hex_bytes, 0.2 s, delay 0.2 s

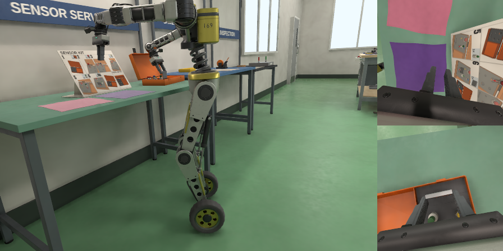R -198 97 1823, 45 87 -20, -41 0 -91, 55. L -499 -20 1394, -10 99 -12, -73 1 68, 20. Base. Camera 1011, -1 28 96, 100 5 0

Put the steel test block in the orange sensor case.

7D87F78307F48087F9987800800800800800800D1B800800800
